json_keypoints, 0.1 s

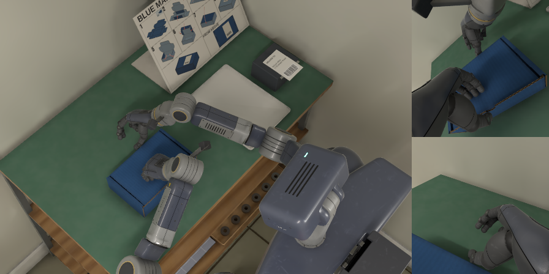R 676 -52 60, 4 48 -88, 99 8 8, 42, tips 15 19 124, 24 75 125, 7 75 125, -10 40 66, -21 39 60. L 496 -23 83, -3 -1 -100, -100 1 3, 41, tips 15 -19 124, 21 -76 125, 4 -75 125, -12 -75 122, -27 -77 109. Base. Camera -93 506 1604, 33 -40 -85, -75 -66 2
{"right": {"points": [671.7, -109.9, 164.8, 645.4, -54.8, 57.0, 706.6, -50.1, 62.1], "thumb": [15.4, 18.7, 124.4], "index": [23.9, 75.2, 125.2], "middle": [6.6, 75.4, 124.9], "ring": [-9.7, 40.0, 66.3], "little": [-21.1, 38.9, 59.6]}, "left": {"points": [499.7, -22.2, 202.8, 464.9, -22.7, 84.0, 526.2, -23.2, 81.8], "thumb": [15.2, -19.0, 124.5], "index": [20.9, -75.5, 125.1], "middle": [3.7, -75.1, 125.2], "ring": [-12.2, -75.3, 122.0], "little": [-27.2, -77.4, 109.4]}, "base": [0.0, 0.0, 0.000]}

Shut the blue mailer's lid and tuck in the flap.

{"right": {"points": [672.9, -134.3, 184.9, 657.0, -80.7, 75.4, 710.4, -77.6, 82.4], "thumb": [15.4, 23.2, 124.4], "index": [23.9, 71.2, 125.2], "middle": [6.6, 69.4, 124.9], "ring": [-9.8, 40.0, 66.1], "little": [-20.6, 39.3, 59.7]}, "left": {"points": [499.8, -16.6, 215.6, 469.6, -13.0, 96.5, 521.9, -21.1, 94.8], "thumb": [15.2, -24.0, 124.5], "index": [20.9, -71.5, 125.1], "middle": [3.7, -70.6, 125.2], "ring": [-12.2, -70.3, 122.0], "little": [-27.2, -73.9, 109.4]}, "base": [0.0, 0.1, 0.000]}
